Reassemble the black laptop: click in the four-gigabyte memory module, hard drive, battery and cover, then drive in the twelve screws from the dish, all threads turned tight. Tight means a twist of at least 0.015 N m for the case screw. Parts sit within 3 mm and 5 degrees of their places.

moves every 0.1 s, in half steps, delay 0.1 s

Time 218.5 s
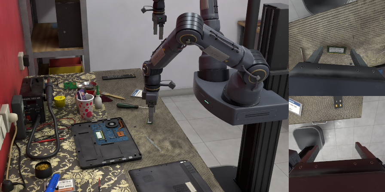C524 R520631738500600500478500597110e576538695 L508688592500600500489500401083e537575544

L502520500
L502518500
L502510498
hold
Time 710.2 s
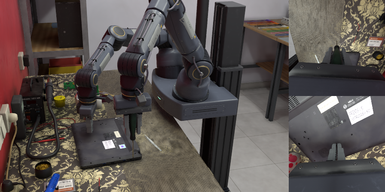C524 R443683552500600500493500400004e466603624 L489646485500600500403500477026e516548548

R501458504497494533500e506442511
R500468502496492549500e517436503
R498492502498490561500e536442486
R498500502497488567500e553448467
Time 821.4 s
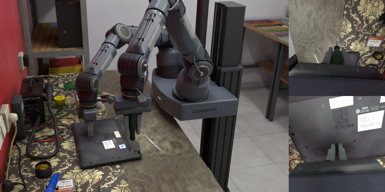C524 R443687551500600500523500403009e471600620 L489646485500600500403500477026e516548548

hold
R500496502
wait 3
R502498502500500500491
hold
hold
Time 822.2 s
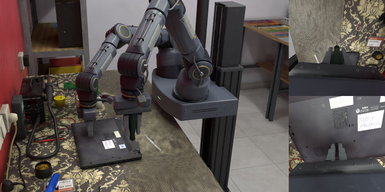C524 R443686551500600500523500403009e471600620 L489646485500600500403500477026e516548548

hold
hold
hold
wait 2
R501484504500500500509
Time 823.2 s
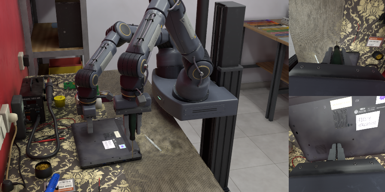C524 R443683551500600500523501403003e471598620 L489646485500600500403500477026e516548548

R500498502498500500509
hold
R501498504500500500509
hold
hold
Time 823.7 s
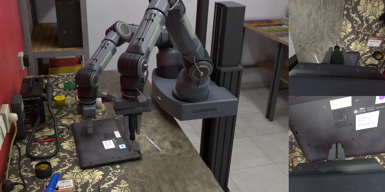C524 R443683551500600500523500403004e471597620 L489646485500600500403500477026e516548548

hold
R496476503498502514500
R493458505495504531500
R491466506492508550500
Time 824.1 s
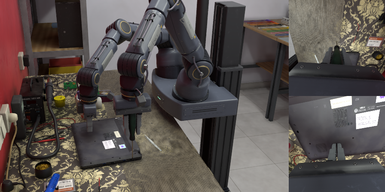C524 R442678552489599499522501402004e473590621 L489646485500600500403500477026e516548548

R491492508492510562500
R491500506491510568500
R491498506491510568500e604474440
R491496508491512568500
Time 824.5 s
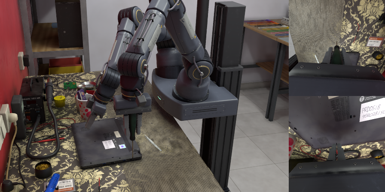C524 R440678553444583495513503401004e491578613 L489646485500600500403500477026e516548548

R493496507491512566500
R495500507491510566500
R497504507490510562500
R499518504492506538500
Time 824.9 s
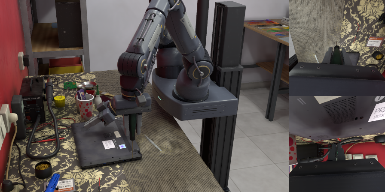C524 R439678554412547497504501400004e515589598 L489646485500600500403500477026e516548548

R501530504496502515500
R501528504
R502518502
R502508502
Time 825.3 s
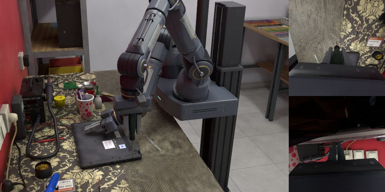C524 R439683554409541497503500400004e518597596 L489646485500600500403500477026e516548548

hold
hold
R500498502500500500510
R500498502500500500505
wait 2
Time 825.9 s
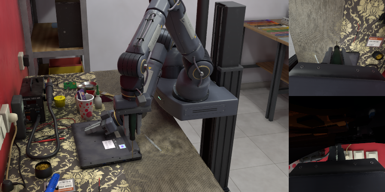C524 R439684554409541497503500400011e518597596 L489646485500600500403500477026e516548548

hold
hold
hold
hold
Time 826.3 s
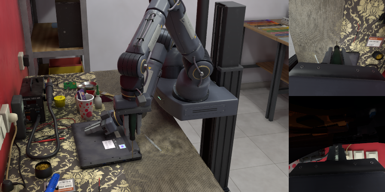C524 R439684554409541497503500400007e518597596 L489646485500600500403500477026e516548548

hold
hold
R503482504
R503466504500500498500
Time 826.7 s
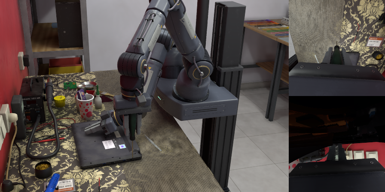C524 R439684554409541497503500400007e518597596 L489646485500600500403500477026e516548548

R502456502501500484500
R505460503501500467500
R509476503502502449500
R515500504503502435500
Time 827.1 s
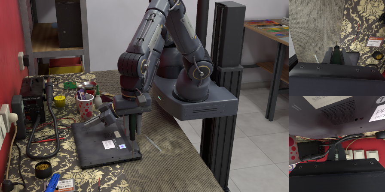C524 R439676554417556497503500400007e508581603 L489646485500600500403500477026e516548548

R514508502502500429500
R516506501502500427500
R518504501502500427500
R521502503502500425500
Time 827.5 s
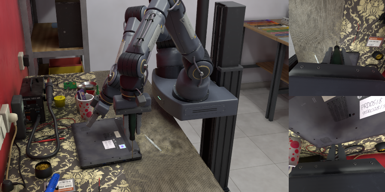C524 R443677554456590500502501400007e483579618 L489646485500600500403500477026e516548548

R519502503501498433500
R515500504499498447500
R511500502499500470500
hold
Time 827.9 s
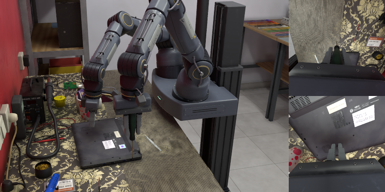C524 R446677554499600500503500400007e471589623 L489646485500600500403500477026e516548548

hold
R503498504
hold
R500496502
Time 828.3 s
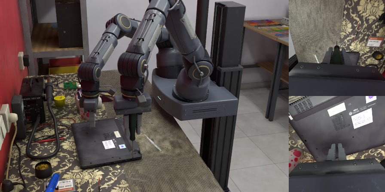C524 R446677554500600500503500400007e471589624 L489646485500600500403500477026e516548548

R500484502
R502468502
R503440504
R503418508
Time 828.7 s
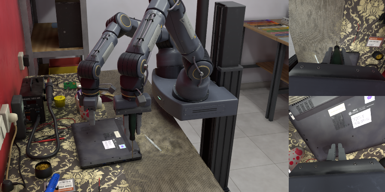C524 R446672554500600500503500400007e472586625 L489646485500600500403500477026e516548548

R502400510
R502392510
R502388510
R503398516502504500500
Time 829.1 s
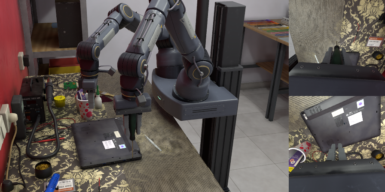C524 R446651556500600499503499400007e475576629 L489646485500600500403500477026e516548548

R502420534502516500500
R503454552500528500500 L499498506
R503480564500536500500 L481502532
R503492568500538500500 L461506559e481498534
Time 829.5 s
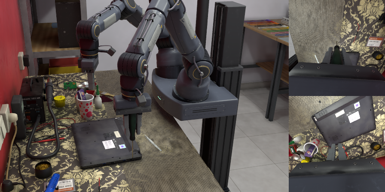C524 R446637564500600500488500401007e476566638 L488646486500600500403500476026e516547549

R505500564500538500500 L448510578e477498544
R505500564500538500500 L441512585
R505498564500536500500 L441512585
R503498564500538500500 L441512587
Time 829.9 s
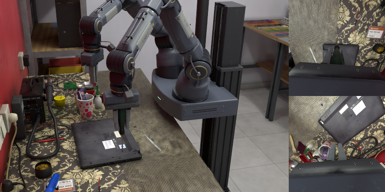C524 R447636578499600500461500408007e478558649 L476649502500600500403500477026e511547559

R503498564500538500500 L442512589
R505498566500538500500 L439510587
R505498564500536498500 L441510585
R505498564500536498500 L441512585
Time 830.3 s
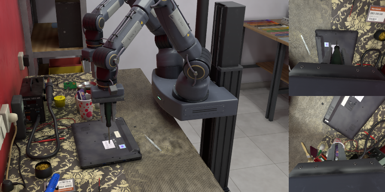C524 R448636591499600500436499423007e481551660 L463652521500600500403500477026e507548569

R503498564502538500500 L439512587
R503498564502538500500 L439512587
R505498564500536500500 L441512585
R505500564500538500500 L443512584
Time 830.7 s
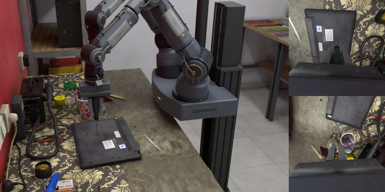C524 R448636605500600500417500444007e485546669 L450655539500600500403500477026e501551579

R505500564500538500500 L451510573
R505498564500538500500 L461508557
R505498564500538500500 L479504532
R505498564502538500500 L496500511
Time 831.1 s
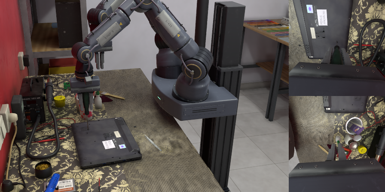C524 R449636619500600499405500469007e491543677 L440657553500600500403500477026e497555585

R505498564502538500500
R505498564500536500500
R503498568500538500500
R503498568500538500500
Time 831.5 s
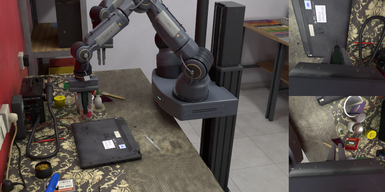C524 R449636633500600500400500497007e497540685 L440658554500600500403500477026e497555585

R506500570500538500500
R505500568502536500500
R503498568502538500500
R503498568500538500500
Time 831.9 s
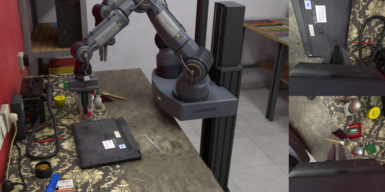C524 R450637648500600500403500526007e503539692 L440657554500600500403500477026e497555585

R505498568500538500500
R505498568500536500500
R503498568502536500500
R503500568502538500500
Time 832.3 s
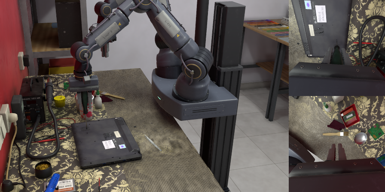C524 R450636663500600499414500552007e510538697 L440657554500600500403500477026e497555585

R505500568500538500500
R505498568500538500500
R505498566502536500500
R503498568502538500500
